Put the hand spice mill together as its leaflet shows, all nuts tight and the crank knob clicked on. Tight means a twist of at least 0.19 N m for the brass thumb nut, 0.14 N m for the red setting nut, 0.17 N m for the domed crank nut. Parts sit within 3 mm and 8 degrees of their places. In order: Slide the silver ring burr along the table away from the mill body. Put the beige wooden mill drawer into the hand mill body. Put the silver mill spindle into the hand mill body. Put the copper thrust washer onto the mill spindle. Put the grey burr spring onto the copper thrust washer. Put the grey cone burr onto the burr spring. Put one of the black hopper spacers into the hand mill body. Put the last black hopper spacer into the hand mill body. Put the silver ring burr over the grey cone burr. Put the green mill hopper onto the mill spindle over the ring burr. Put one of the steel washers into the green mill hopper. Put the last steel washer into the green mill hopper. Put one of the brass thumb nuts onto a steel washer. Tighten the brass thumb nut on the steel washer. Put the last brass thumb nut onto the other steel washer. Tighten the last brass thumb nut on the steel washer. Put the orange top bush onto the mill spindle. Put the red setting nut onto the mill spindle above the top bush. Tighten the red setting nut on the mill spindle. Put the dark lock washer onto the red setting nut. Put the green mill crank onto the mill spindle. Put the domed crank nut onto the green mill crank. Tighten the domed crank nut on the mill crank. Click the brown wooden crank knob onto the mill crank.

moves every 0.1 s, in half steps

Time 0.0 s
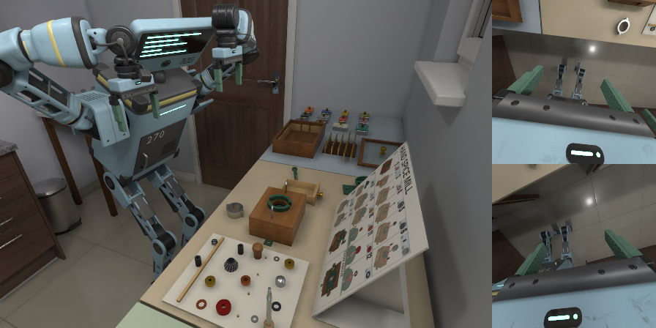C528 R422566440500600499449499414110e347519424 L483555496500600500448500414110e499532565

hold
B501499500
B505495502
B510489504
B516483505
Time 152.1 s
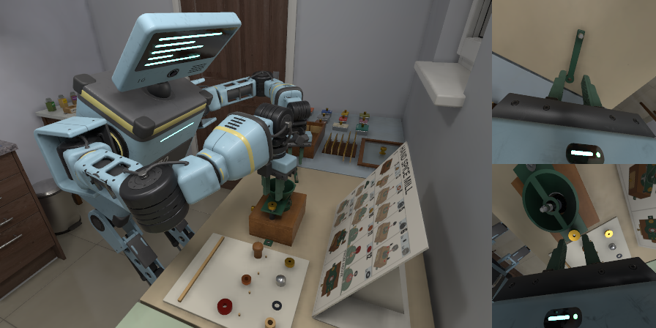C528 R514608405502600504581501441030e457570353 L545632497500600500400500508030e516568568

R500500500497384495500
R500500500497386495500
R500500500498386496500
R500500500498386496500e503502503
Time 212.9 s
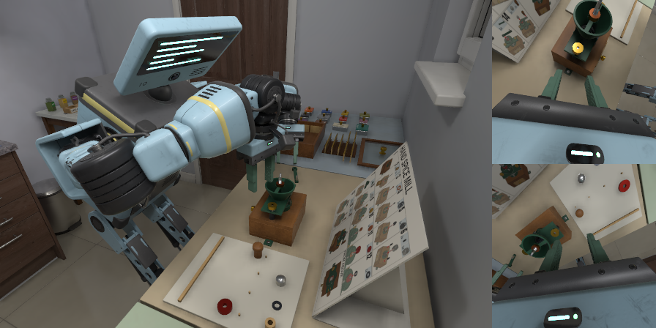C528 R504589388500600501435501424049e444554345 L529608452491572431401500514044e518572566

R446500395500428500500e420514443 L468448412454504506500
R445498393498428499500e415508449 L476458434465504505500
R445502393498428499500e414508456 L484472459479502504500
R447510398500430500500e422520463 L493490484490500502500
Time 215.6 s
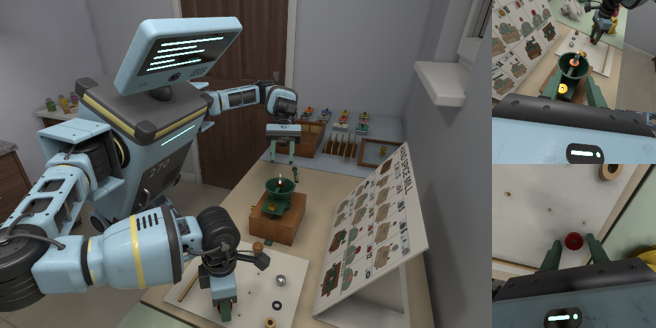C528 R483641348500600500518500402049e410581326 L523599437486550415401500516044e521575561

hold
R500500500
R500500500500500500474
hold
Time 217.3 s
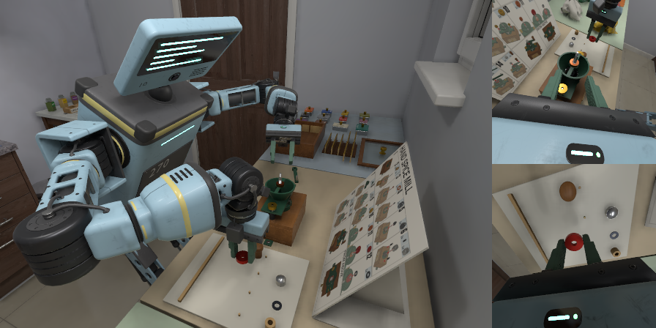C528 R495624370500600500595500468033e427574331 L523599437486550415401500516044e521575561

R537456569501404498500e559478529
R535458567500404500500
R537456569500404500500
R536458570500404500500
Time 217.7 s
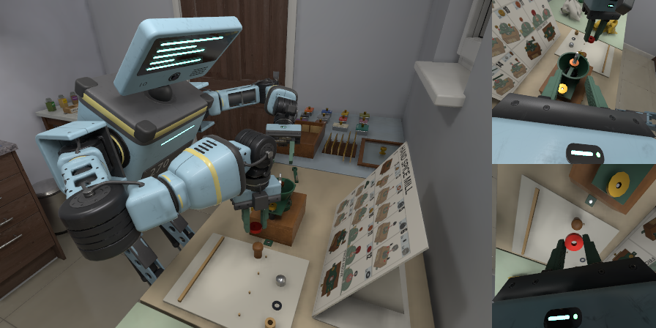C528 R503615385500600500593500537033e441570338 L523599437486550415401500516044e521575561

R536458570501402498500e557482544
R537458569501402498500e555474547
R535456567500404500500
R537454569500404500500
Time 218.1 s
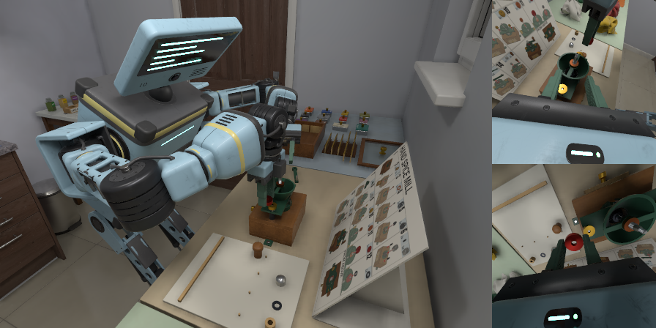C528 R511605400500600500545500589033e453565349 L523599437486550415401500516044e521575561

R537460569500402500500
R537458569501402498500e545482559
R535458567501406498500e542474565
R531462561501416498500
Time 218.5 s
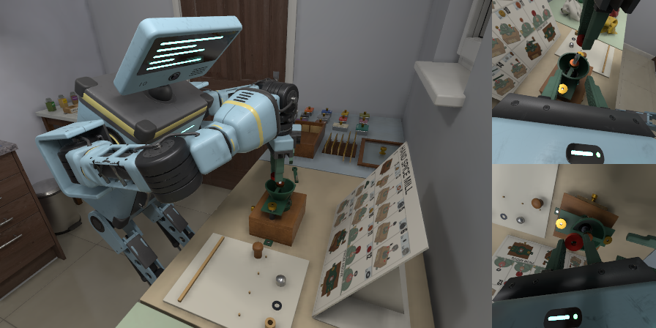C528 R518596414500600500476500597033e463561362 L523599437486551415401500516044e521575561

R524474550500430500500
R516490531500454500500
R509512515500476500500
hold
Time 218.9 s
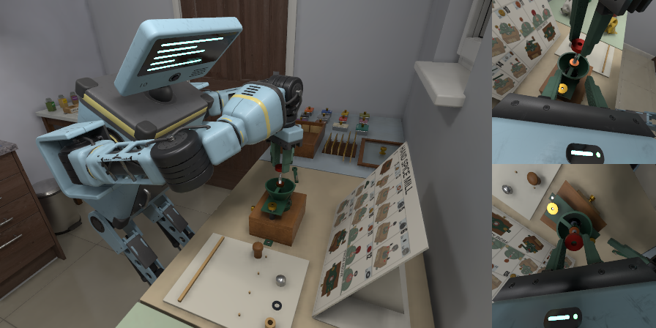C528 R521595420500600500449500586033e467561370 L523599437486550415401500516044e521575561

R500506500
hold
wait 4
R499508502
R499518502500498497500
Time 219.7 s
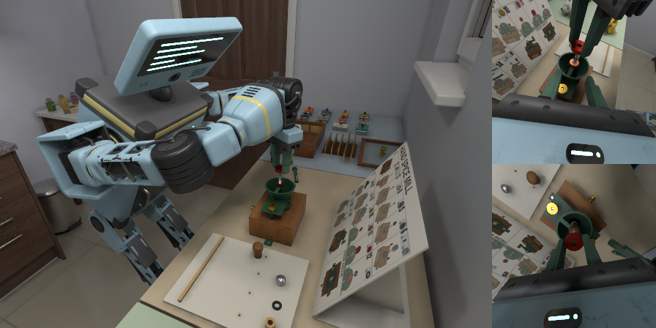C528 R521596420500600500449500586033e467562370 L523599437486550415401500516044e521575561

R500524500
R500526500500500500500
R500526500
R500524500
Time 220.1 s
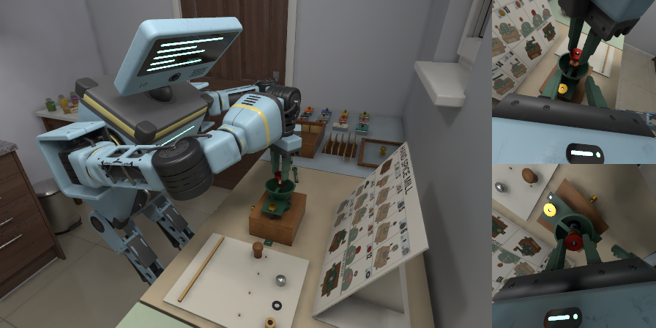C528 R521602420501600500448501586033e467565369 L523599437486550415401500516044e521575561

R500520500
R500516500
R500508500
hold
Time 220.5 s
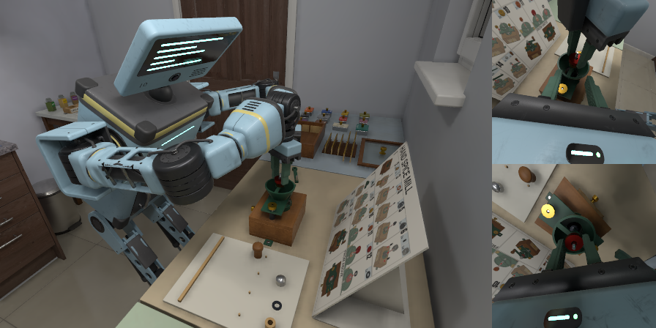C528 R521605420501600500448501586033e468567368 L523599437486550415401500516044e521575561

hold
R500506500
R500510500500508500500e500496500
R500510500500548500500e498494499
R500510500502592501500e500494500
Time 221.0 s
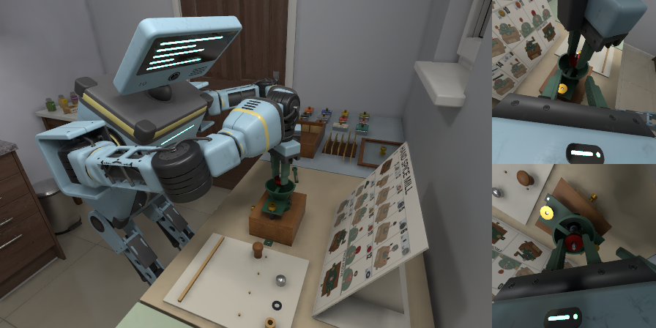C528 R521605420501600500461501592033e467566368 L523599437486550415401500516044e521575561

R501510498502614501500
R501510498502620501500
R500510500500620500500e501498498
R500510500499620502500e499492504
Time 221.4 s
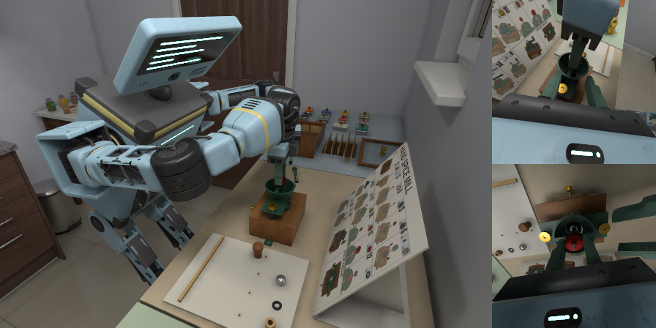C528 R521605420501600500543500590033e467564368 L523599437486550415401500516044e521575561

R502510501502618501500e500490503
R501510498502620501500e497494497
R501510498500620500500e498496499
R501510498500620500500e498496499
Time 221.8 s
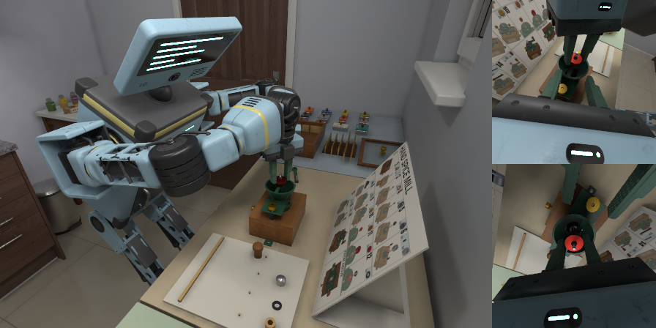C528 R521605420501600500597499526033e467562368 L523599437486550415401500516044e521575561

R500510500500620500500e499490502
R501510498502618501500e499490502
R501510498502620501500e498496499
R501510498500620500500e498496499
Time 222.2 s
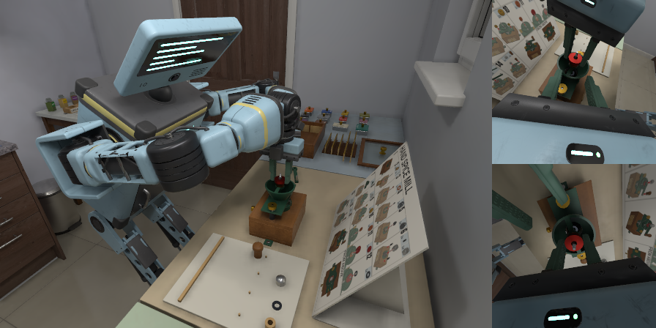C528 R521605420501600500582499442033e466560368 L523599437486550415401500516044e521575561

R501510498500618500500e497490500
R498510499500620500500e496490499
R498510499502618501500e496488499
R501510498502620501500e499486504
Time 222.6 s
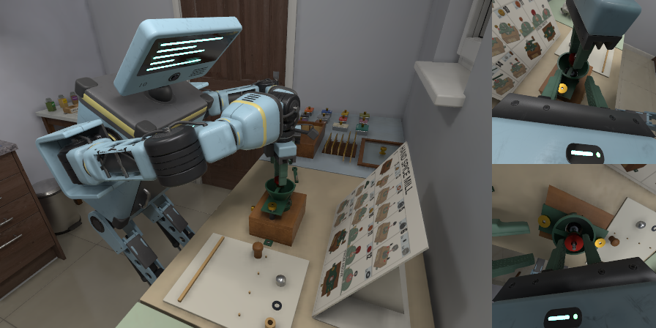C528 R521605420501600500509500400033e465557368 L523599437486550415401500516044e521575561

R501510498502620501500e497486503
R498510499500618500500
R498510499500620500500
R498510499502620501500e496486502
